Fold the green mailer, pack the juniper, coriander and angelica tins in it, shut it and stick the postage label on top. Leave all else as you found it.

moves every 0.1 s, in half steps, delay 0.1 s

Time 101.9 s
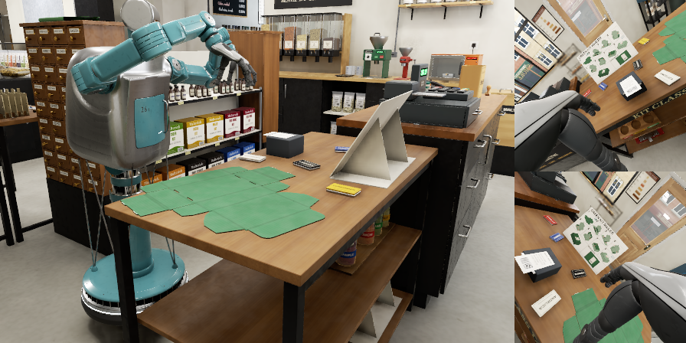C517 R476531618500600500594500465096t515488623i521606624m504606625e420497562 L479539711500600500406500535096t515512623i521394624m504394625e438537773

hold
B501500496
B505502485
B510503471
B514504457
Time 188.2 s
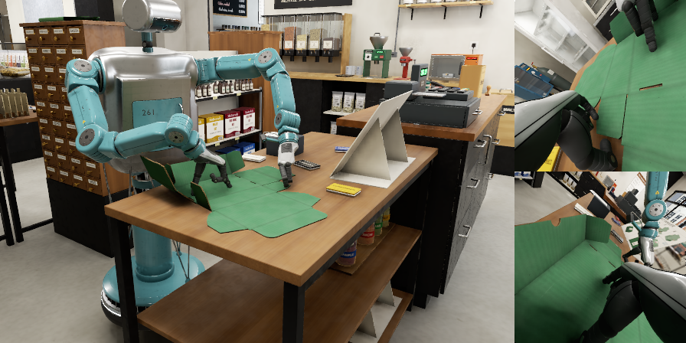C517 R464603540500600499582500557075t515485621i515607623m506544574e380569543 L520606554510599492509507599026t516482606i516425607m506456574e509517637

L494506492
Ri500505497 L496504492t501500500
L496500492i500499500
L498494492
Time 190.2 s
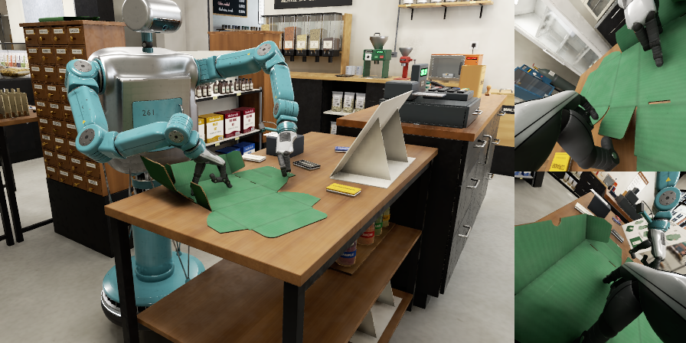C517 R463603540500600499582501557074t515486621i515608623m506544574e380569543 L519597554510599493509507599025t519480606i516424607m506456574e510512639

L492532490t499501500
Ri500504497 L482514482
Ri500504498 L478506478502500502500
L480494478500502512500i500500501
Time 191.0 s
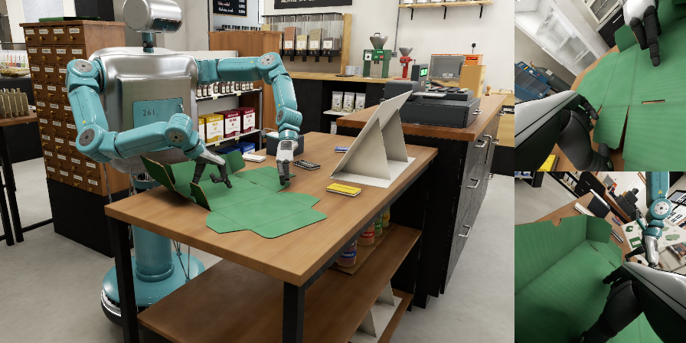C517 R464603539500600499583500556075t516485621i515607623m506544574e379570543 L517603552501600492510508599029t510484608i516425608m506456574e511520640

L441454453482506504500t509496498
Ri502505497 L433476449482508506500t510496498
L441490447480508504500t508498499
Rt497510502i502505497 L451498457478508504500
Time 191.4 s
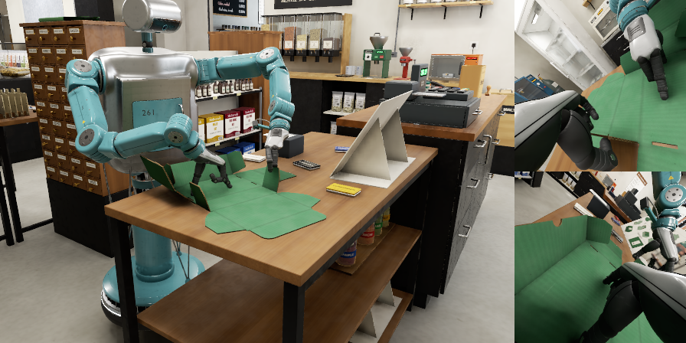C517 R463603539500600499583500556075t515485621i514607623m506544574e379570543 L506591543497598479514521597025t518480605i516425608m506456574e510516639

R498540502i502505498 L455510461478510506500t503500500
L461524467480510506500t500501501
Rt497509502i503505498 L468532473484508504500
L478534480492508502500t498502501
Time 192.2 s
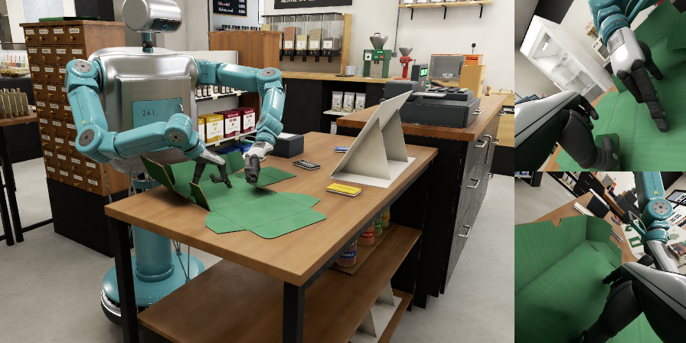C517 R464603539500600499583500556075t516485621i515607623m506544574e379570543 L493596533490593464523538590026t519481606i516425608m506456574e510532637

L538452521518492496500t497500500e498420504
L551458533520490496500t499500500e502432516
L567466545520490496500
L553482535514492498500
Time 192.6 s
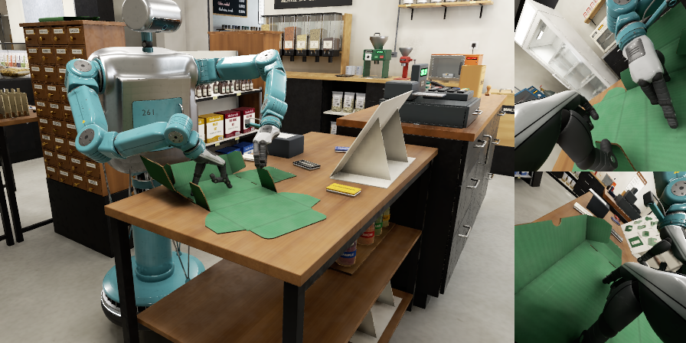C517 R464603539500600499583500556075t516485621i515607623m506544574e379569543 L500585539495596474519526595027t516482607i516425608m506456574e510516638

L524494512
hold
L502504498
hold
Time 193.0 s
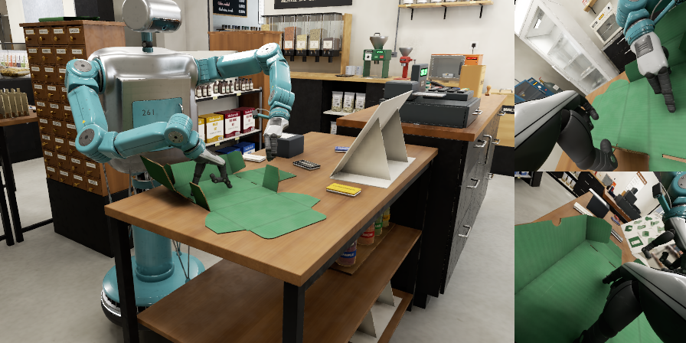C517 R464603539500600499583500556075t516485621i515607623m506544574e379569543 L507583544497598480515520597027t516482607i516425608m506456574e511512641

hold
hold
hold
Ri502504498
Ri502504498
hold
hold
Ri502505497
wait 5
Rt496509501
hold
hold
hold
Ri503505498
hold
hold
hold
Ri502504498
Rt496509502
hold
hold
hold
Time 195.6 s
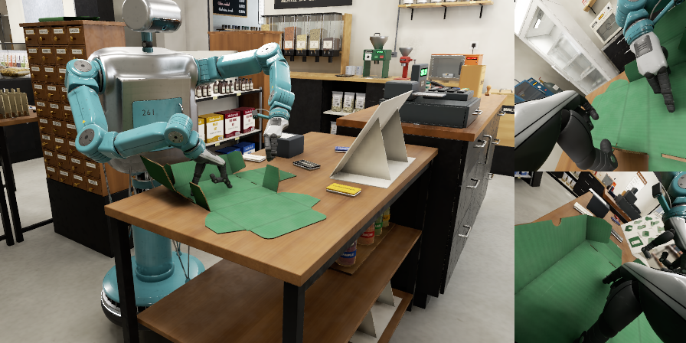C517 R464603539500600499583500556075t516485621i515607623m506544574e379569543 L507583544497598480515520597027t516482607i516425608m506456574e511512641

Rt497510502
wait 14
Rt496509502
hold
hold
Ri502505497
hold
hold
hold
Ri503506497
hold
hold
hold
hold
hold
hold
hold
hold
hold
hold
Ri502506497
hold
hold
hold
hold
hold
hold
Rt497509501
hold
hold
hold
hold
hold
Ri503504498
hold
hold
Ri502504498
Rt497509502i502504498
Ri502504498
Ri502504498
hold
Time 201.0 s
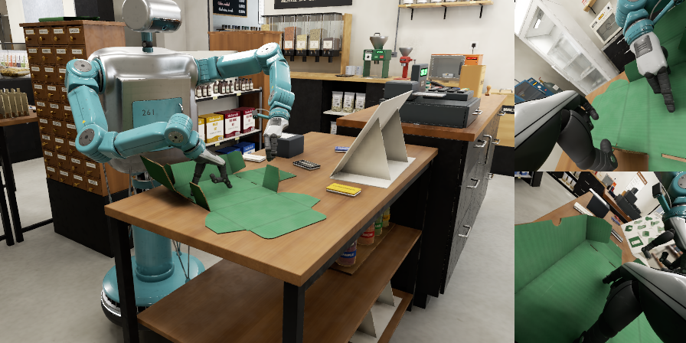C517 R464603539500600499583500556075t516485621i515608623m506544574e379569543 L507583544497598480515520597027t516482607i516425608m506456574e511512641

Rt497510502 L502504496e504510504
Le508522508
Le510528510
Le512536514
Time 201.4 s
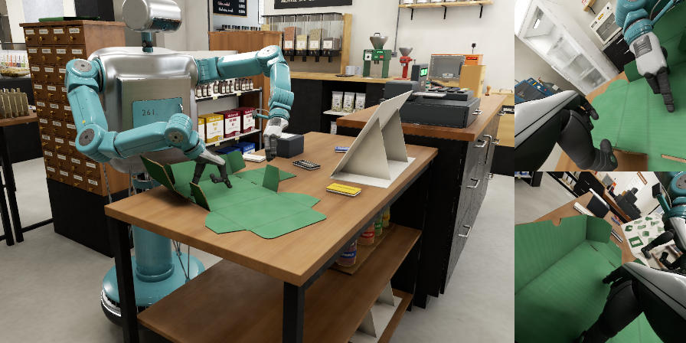C517 R464603539500600499583500556075t516485621i515607623m506544574e379569543 L506583544497598480516520597027t516482607i516425608m506456574e511514642

Le512542514
Le510544514
Le508546512
Le506550512
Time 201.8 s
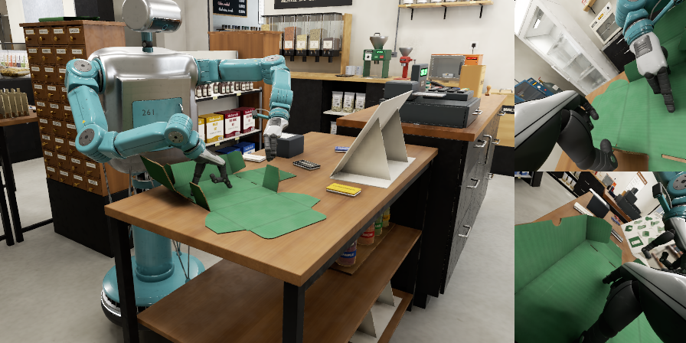C517 R464603539500600499583500556075t516485621i515607623m506544574e379569543 L506583544497598480516520597027t516482607i516425608m506456574e514521645

Le502552510
Le500552508
Le498554506
Ri502505497 Le494556504
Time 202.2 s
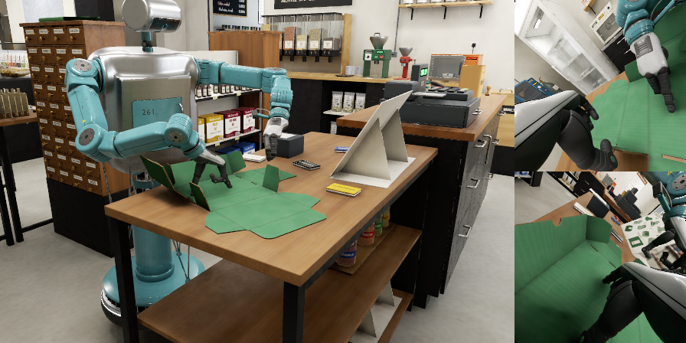C517 R464603539500600499583500556075t516485621i515607623m506544574e379569543 L507582544497598480515521597027t516482607i516425608m506456574e514532647

Rt497510502i502505497 Le490556502
Ri502505497 Le486556498
Ri502504497 L502506496e484556496
Le480554492
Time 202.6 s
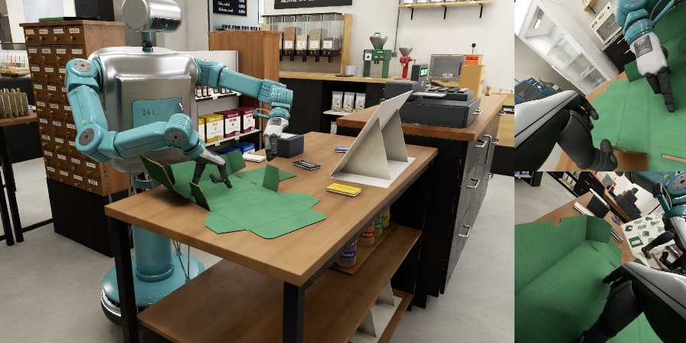C517 R464603539500600499583500556075t516485621i515608623m506544574e379569543 L507582544496598480515521597027t516482607i516425608m506456574e512543648

Rt496510502 Le476554490
Le472554488
Le468552483
Rt496511502 Le464550479
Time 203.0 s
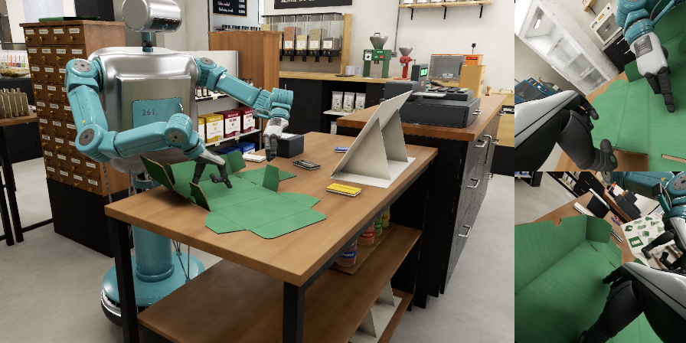C517 R464603539500600499583500556075t516485621i515607623m506544574e379569543 L507583544496598480515521597027t516482607i516425608m506456574e508555646

Le462546477
Le458544473
Le454540469
Le453536467
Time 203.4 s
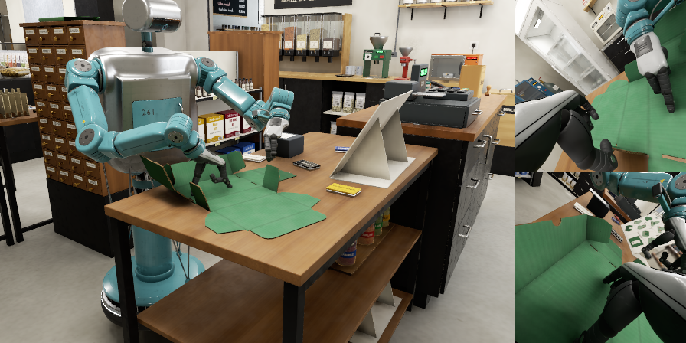C517 R464603539500600499583500556075t516485621i515607623m506544574e379569543 L507583544496598480515521597027t516482607i516425608m506456574e500565642

L512506512502502496500e464530483
Rt496510502 L529508544504502492500e494524520
L545510573506502488500
L551514583506502488500
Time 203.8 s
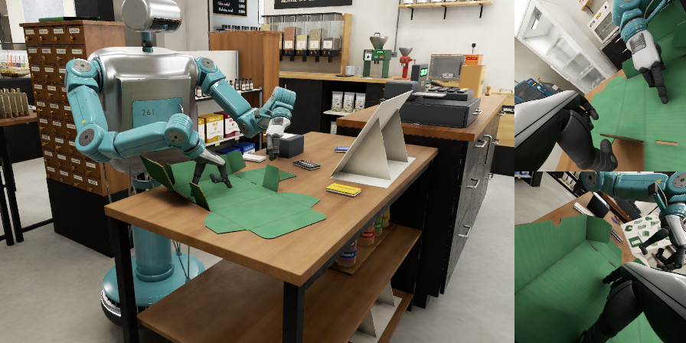C517 R464603539500600499583500556075t516485621i515608623m506544574e379569543 L509583548498598480517520597027t516482607i516425608m506456574e493571640

L547518583506502490500e515518560
L539524583508500492500e507522560
L531532583508496494500e503524566
L521542582510494496500
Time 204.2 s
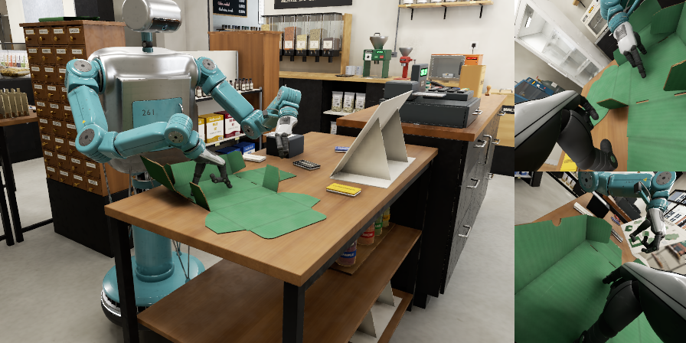C517 R464603539500600499583500556075t515485621i515607623m506544574e379569543 L519587568507599485518514597027t516482607i516425608m506456574e497575653

L515548578510492498500
L511552568508492500500
L509558548506494500500
L508562524504496500500
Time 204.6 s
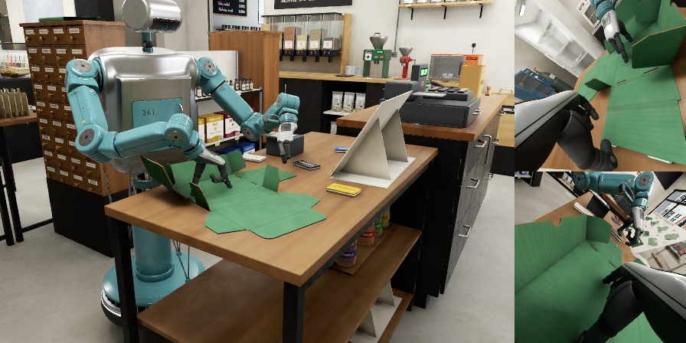C517 R464603539500600499583500556075t515485621i515607623m506544574e379569543 L522596584509599491513508599027t516482607i516425608m506456574e495580668

L504560506
L500546498
R506504498500500500500t496509502 L506504498500500500500
hold
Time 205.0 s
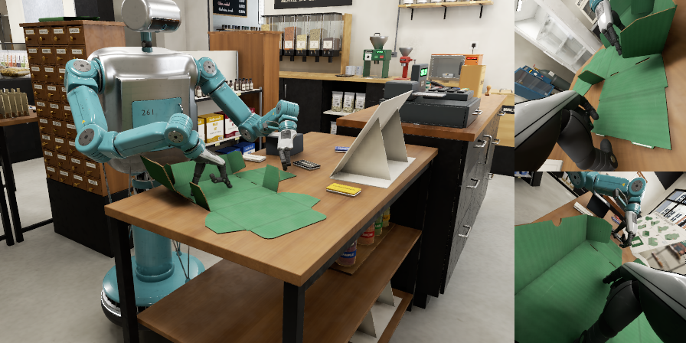C517 R463603539500600499583501556074t515486622i515608623m506544574e380569543 L522602586510599491512508599027t516482607i516425608m506456574e493583672

Rt498505501i502503498
Rt501500501
Rt502500500 L500510502
Rt503500500i500504498 L504502500500500500500
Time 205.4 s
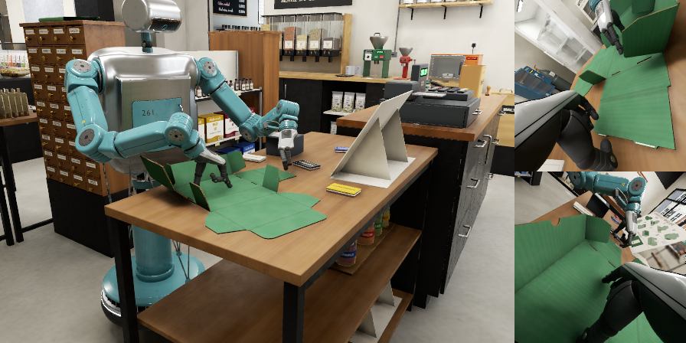C517 R464602539500600498583501556069t512491623i517608623m506544574e380569543 L523601586511599491512508599027t516482607i516425608m506456574e494583672

Ri499504498 Le510490510
Rt504501500 Le518484518
Rt504502500 Le520482520
Rt504503501i499504498
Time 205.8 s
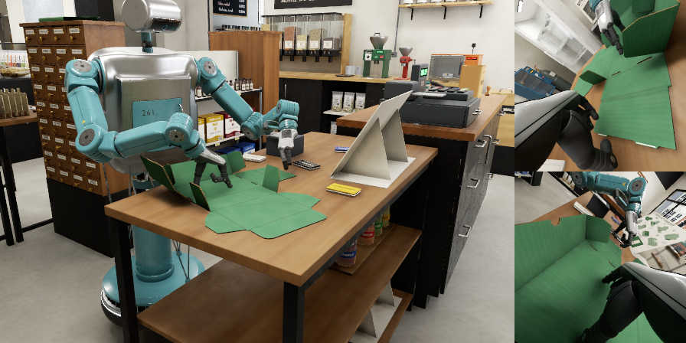C517 R464602539500600498583501556070t513490623i516608623m506544574e380569543 L523601586511599491512508599027t516482607i516425608m506456574e495581674

Rt504503501
Ri499503498
Ri499503498
Ri499503498 L500500500
Ri499503498
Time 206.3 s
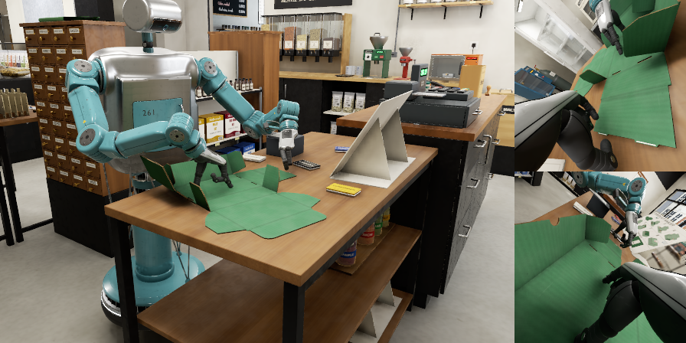C517 R464602539500600498583501556070t515491623i516608623m506544574e380569543 L523601586511599491512508599027t516482607i516425608m506456574e497579675

Ri499503498
Rt504502501i499503498
R498514502
R498518502
R498524500i500504498
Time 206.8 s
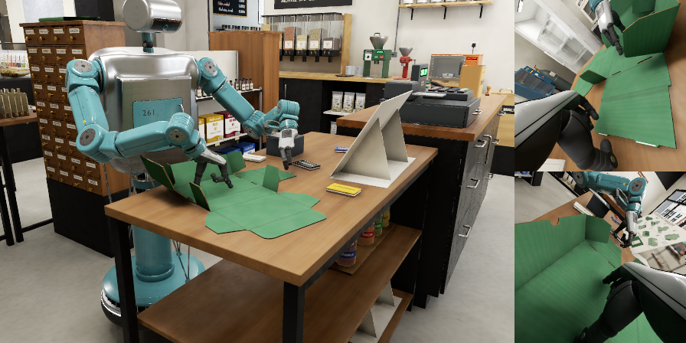C517 R464602539500600498583501556070t515490623i515607623m506544574e380569543 L523601586511599491512508599027t516482607i516425608m506456574e497579675

R498528500
hold
R496528500
hold
Rt504503500i501504497
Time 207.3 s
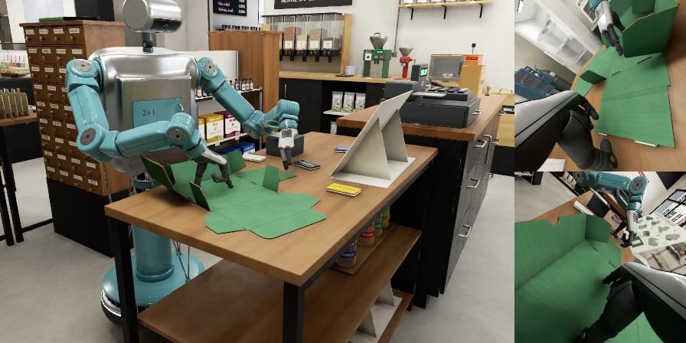C517 R465602539500600498583501556071t515489623i515607623m506544574e380569543 L523601586511599491512508599027t516482607i516425608m506456574e497579675

hold
R496530500 L502502498
R496532500t505503501
Rt504503501
Rt504503501
R494534500
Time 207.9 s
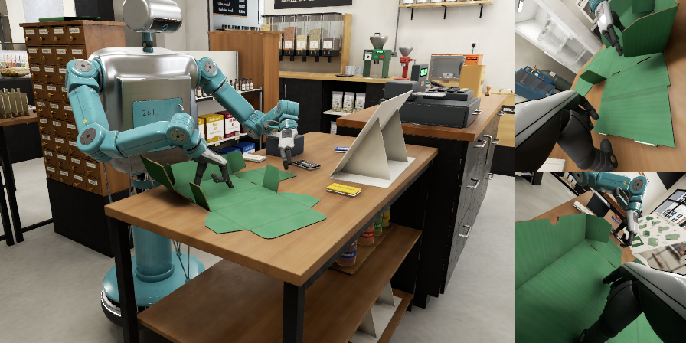C517 R465602539500600497583501556071t516489622i515607623m506544574e380569543 L523601586511599491512508599027t516482607i516425608m506456574e497579675

hold
hold
hold
hold
hold
hold
Rt503503501
hold
hold
Ri500505497
hold
hold
hold
hold
Ri501505497
Ri501505497
Ri501505497
Ri501505497
Ri500505497
Ri500504497
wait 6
Ri501505497
Ri501505497
hold
Ri501504498
hold
Ri501504497
hold
hold
Ri500505497
Ri500505497
Ri500505497
Ri500504497
Rt502503500
hold
hold
Rt503503501
hold
Ri501504498
hold
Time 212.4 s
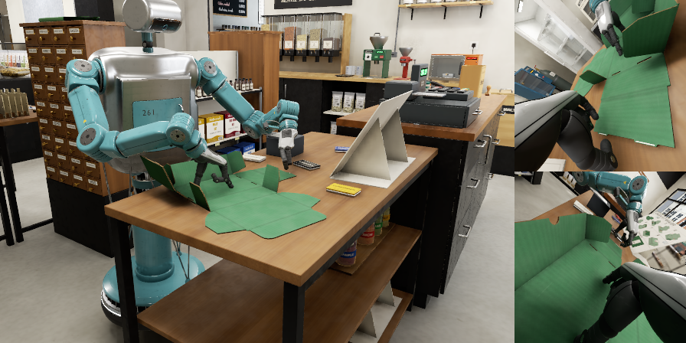C517 R465603539500600497583501556071t515489622i515608623m506544574e380569543 L523601586511599491512508599027t516482607i516425608m506456574e497579675

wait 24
Ri500504498
hold
hold
hold
hold
hold
hold
hold
hold
hold
hold
hold
hold
hold
hold
hold
Ri501504498
hold
hold
hold
hold
hold
hold
hold
hold
hold
Rt502503500
hold
hold
Ri500503498
Ri500503498
Ri500503498
hold
hold
Rt503503501
hold
hold
hold
Le506494506
Le520478516
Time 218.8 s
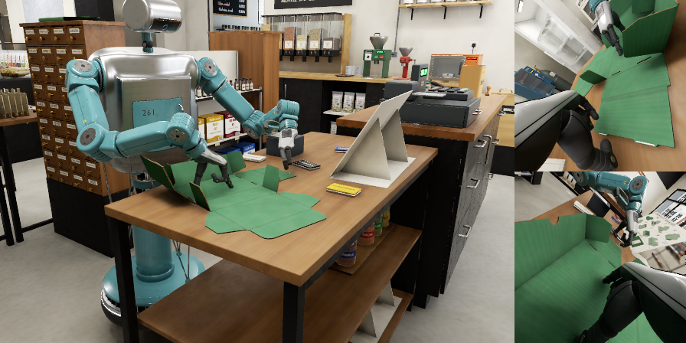C517 R465603539500600497583501556071t515489622i515608623m506544574e380569543 L523601586511599491512508599027t516482607i516425608m506456574e497579675

Le532464527
Le536456529
Ri501503498 Le536454527
Ri501503498 Le532454523
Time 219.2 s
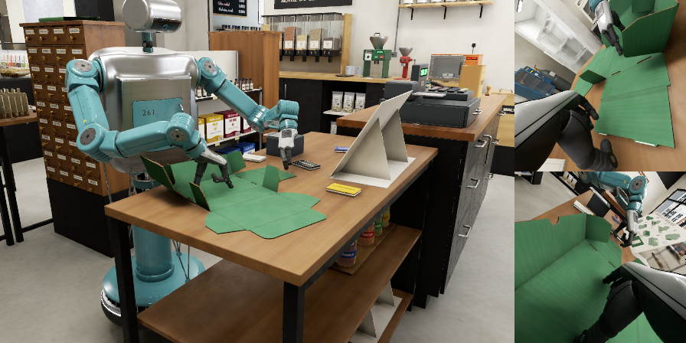C517 R465602539500600497583501556071t515489622i515608623m506544574e380569543 L523601586512599491512508599027t516482607i516425608m506456574e502573679

Rt504503500i501503498
hold
hold
hold
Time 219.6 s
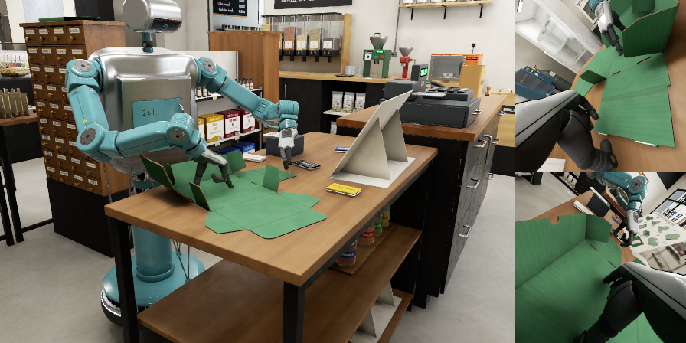C517 R465603539500600497583501556071t516489621i516608623m506544574e380569543 L523601586511599491512508599027t516482607i516425608m506456574e506567682

Ri500503498
Ri500503498
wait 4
Ri500502498 L488470500500512500500
L476438500500526502500e520470498
L470420500498532502500
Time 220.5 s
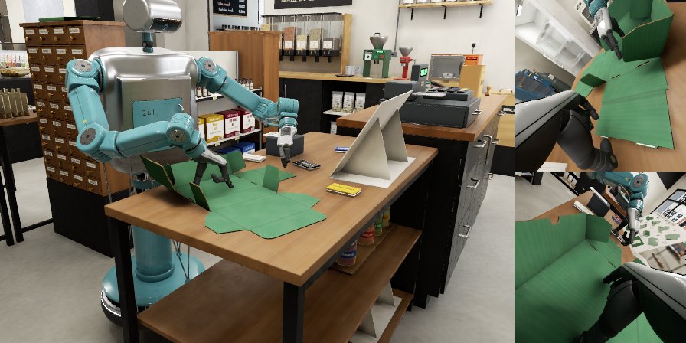C517 R465603539500600498583501556072t516489621i515608623m506544574e380569543 L521597586511599490517508598027t516482607i516425608m506456574e507567682

L470422500500534504500
L470422500500534504500
L470422500500532502500
L470422500498532502500
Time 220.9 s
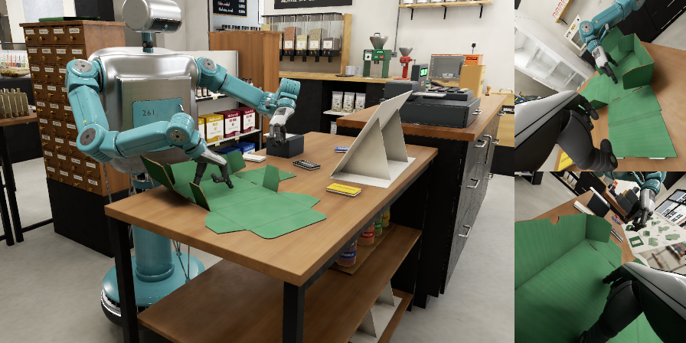C517 R465603539500600498583501556071t516489621i515608623m506544574e380569543 L515582587507599487537509592027t516482607i516425608m506456574e511560679

L472428498498530504500
L482456498500520504500
L494484498
hold
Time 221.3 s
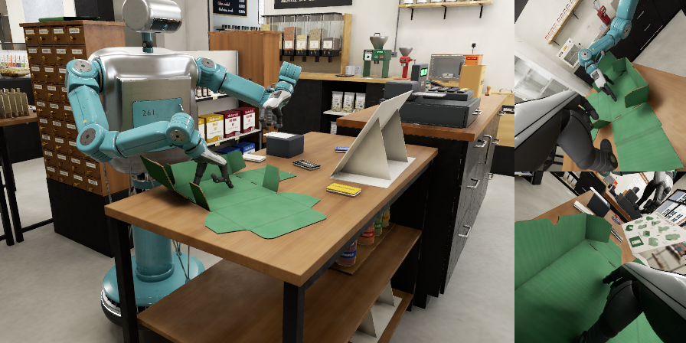C517 R465603539500600498583501556071t516489621i515608623m506544574e380569543 L509568587503599485555511583027t516482607i516425608m506456574e513555674

hold
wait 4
L500502496498502500500
L496502492496506500500
L490500490492510500500
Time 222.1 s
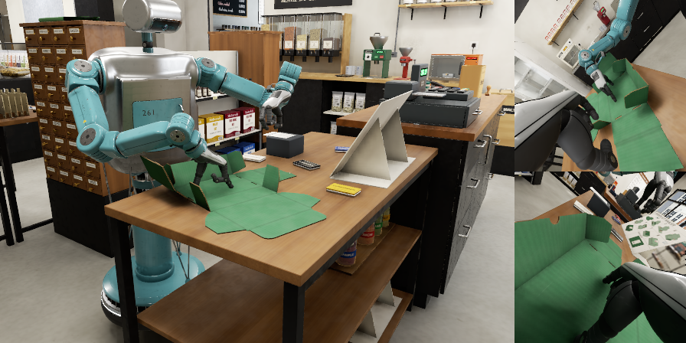C517 R465603539500600498583501556071t516489621i515608623m506544574e380569543 L509568587503599485555511582027t516482607i516425608m506456574e513555674

L486498486486514498500
L480496482482518498500e498506502
L476492478476524500500e498506502
L472488476472526500500e496510502
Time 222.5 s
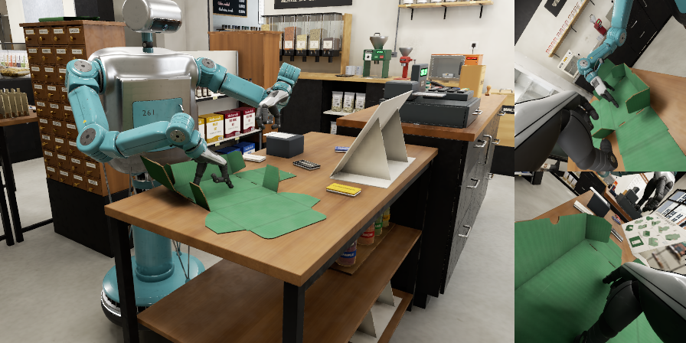C517 R465603539500600497583501556072t516489621i515608623m506544574e380569543 L506567584502597475563518575027t516482607i516425608m506456574e513557674

Ri501502499 L468486473466526497500e492514502
L464482471462528497500e492516502
L464476469456528497500e492516502
L464470469450526497500e490518502
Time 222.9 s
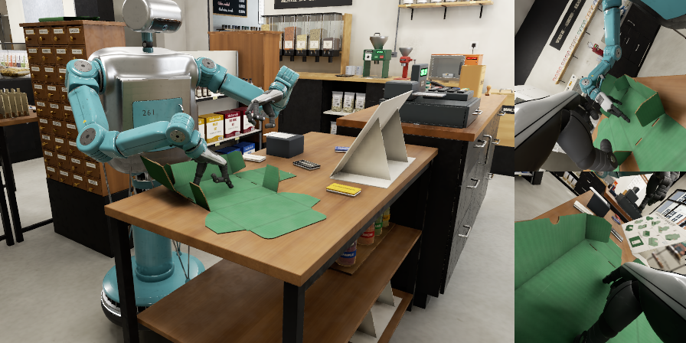C517 R465603539500600498583501556071t516489621i516608623m506544574e380569543 L499563578497588453576532556027t516482607i516425608m506456574e512559674

L465464467446522495500e490520504
Rt503503501 L468458469442518495500e488522504
L474454470438512495500e488522504
L480450472436506497500e486524506
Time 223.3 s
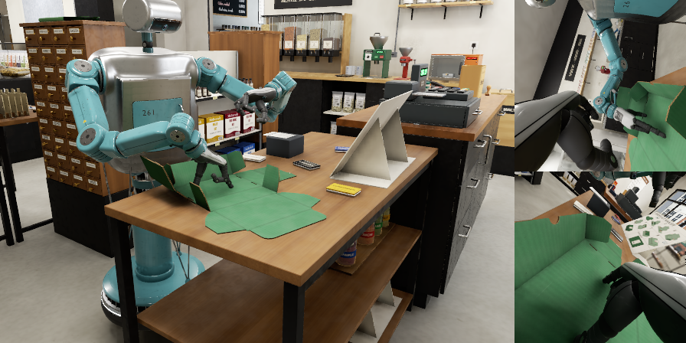C517 R465603539500600498583501556072t516489621i516608623m506544574e380569543 L491554571489565425585545527027t516482607i516425608m506456574e510563675

L488446476436500497500e486524506
Ri500502498 L500444478438490495500e484524506
L512446480440480495500e482526506
L524452482442474495500e482526508
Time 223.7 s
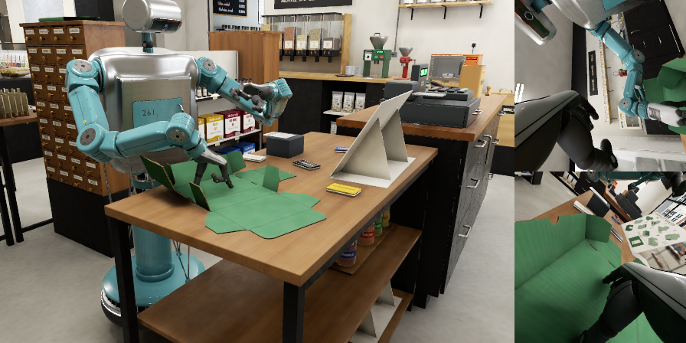C517 R465603539500600498583501556071t516489622i516607623m506544574e380569543 L488541566491526404586550506027t516482607i516425608m506456574e507567676

L536458487448466495500e482526508
L548466489456458495500e480526508
L556478491466452497500e482524510
Ri500503498 L564492491476448500500e484518508
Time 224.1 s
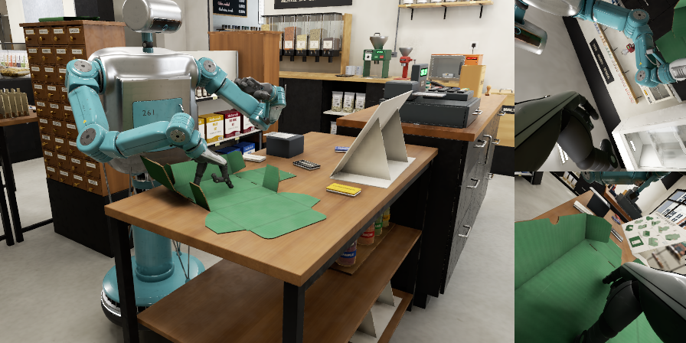C517 R465603539500600498583501556071t516489622i515607623m506544574e380569543 L496530563515489402587549508027t516482607i516425608m506456574e503572677

Ri500503498 L570510487492448504500e490512506
L568528481508452512500e498500502
L558546473524464520500
L541562467538478529500
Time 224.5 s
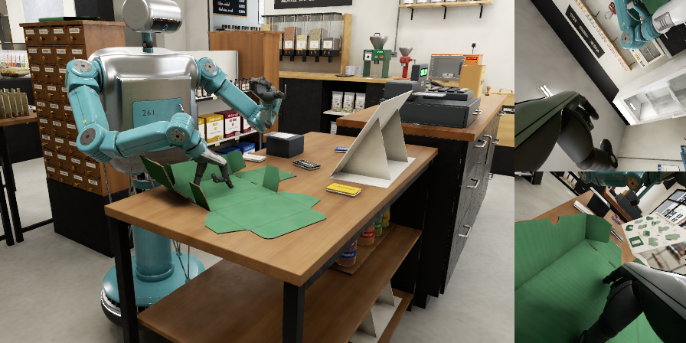C517 R465603539500600497583501556071t516489622i515608623m506544574e380569543 L511530562549484414577554534027t516482607i516425608m506456574e502574679

L529568468543490535500e532458495
L520572474547496541500e534450497
L516576486551498543500e536442499
L514574500551498543500e536436503
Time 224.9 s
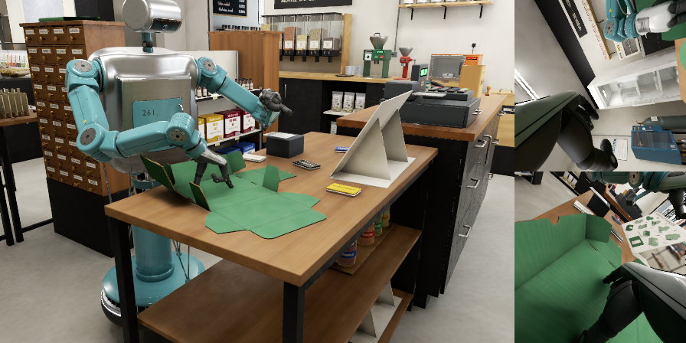C517 R465603539500600497583501556071t516489622i515608623m506544574e380569543 L518545556556521420560556557027t516482607i516425608m506456574e507567677

L514574512551496543500e532438507
L516572524549492543500e528438508
L515566536547490541500e524442510
L513560544545490537500e518448512
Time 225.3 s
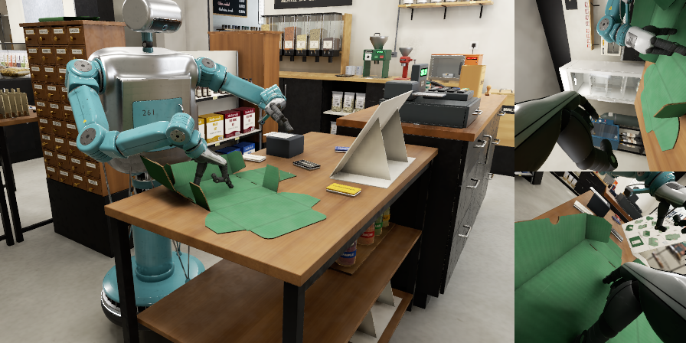C517 R465603539500600497583501556071t516489622i515608623m506544574e380569543 L520562559546563437542547578027t516482607i516425608m506456574e514554678

L511552550543490535500e514452514
L507544552539488533500e510456514
L505538552536488531500e508462514
Ri501503498 L503530548532490527500e506468512
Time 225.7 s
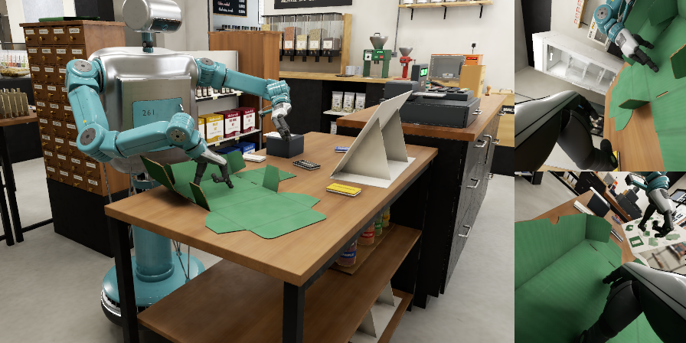C517 R465603539500600497583501556071t516489622i515608623m506544574e380569543 L521574571531588463525529592027t516482607i516425608m506456574e517544682

Ri501503498 L503524544528492524500e504476512
L501518540524492520500e504478510
Ri500502498 L499514534520492516500e502482510
L500510526514494514500e502484508
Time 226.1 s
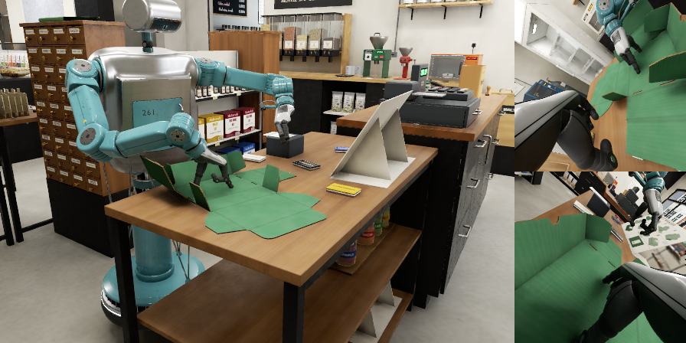C517 R465603539500600497583501556071t516489622i515608623m506544574e380569543 L521579580518597482516516597027t516482607i516425608m506456574e518539684

L500506516510496510500
L502506508506498506500
L502504502
Ri501503498
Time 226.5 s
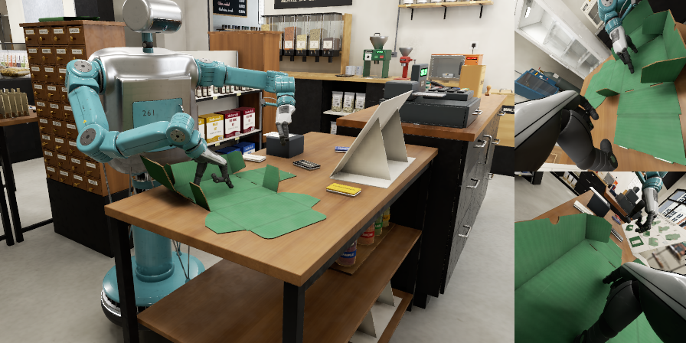C517 R465603539500600497583501556071t516489622i515608623m506544574e380569543 L520580586510599491511508599027t516482607i516425608m506456574e518536686

Ri501503498
Ri501503498
Ri501503498
hold
Ri500502498
L500502498
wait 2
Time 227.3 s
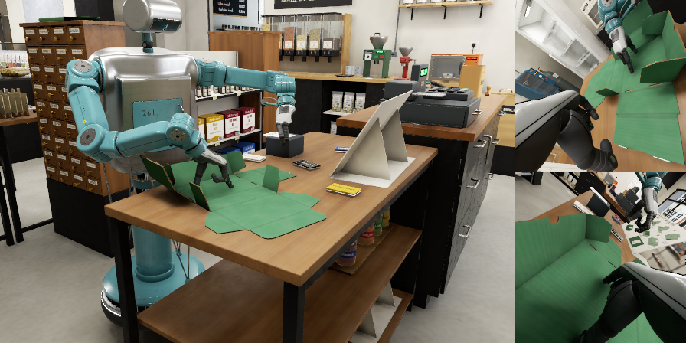C517 R465603539500600497583501556071t516489622i515608623m506544574e380569543 L520580587510599491511507599027t516482607i516425608m506456574e518536686

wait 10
Ri501503498
Ri501503498
Ri501503498
Ri500503498
Ri500503498
Ri500503498
hold
hold
Ri501503498
Ri501503498
Ri501502498
hold
hold
hold
Ri500503498
Ri500503498
Ri500503498
Ri500503498
Ri500502498
hold
hold
hold
hold
hold
hold
hold
hold
hold
Ri501503498
Ri501503498
Ri501503498
hold
Ri500503498
R496536502i500503498
R496538502i500503498
R496540500i500503498
hold
Ri500503498
Ri500503498
Ri500503498
Ri500503498
Ri500503498
Ri500503498
Ri500503498
Ri500503498
Ri500503498
Ri500503498
Ri500503498
Ri500503498 L504516498
Ri500503498 L508548502502500500500
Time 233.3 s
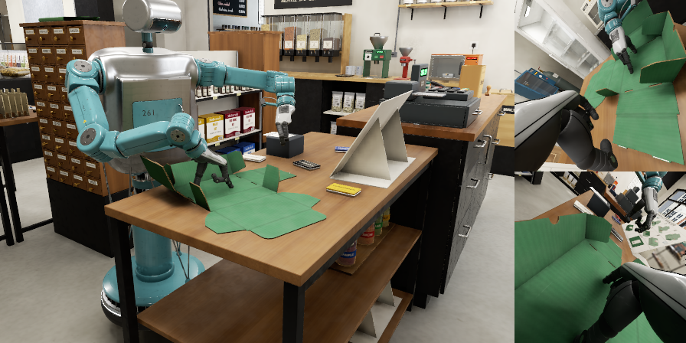C517 R465603539500600497583501556072t516489622i515608623m506544574e380569543 L520580587510599491511507599027t516482607i516425608m506456574e518536686

Ri500503498 L512576504
Ri500503498 L512586502
Ri500503498 L510582500
Ri500503498 L506574494
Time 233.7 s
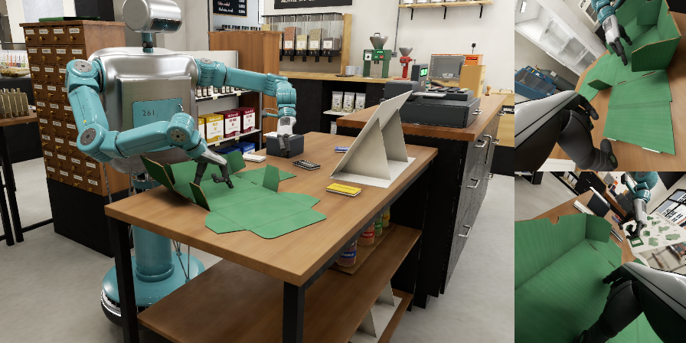C517 R465603539500600497583501556072t516489622i515608623m506544574e380569543 L521593588510599492511507599027t516482607i516425608m506456574e517540686

Ri500503498 L504558492
Ri500503498 L504532494
Ri500503498
Ri500503498
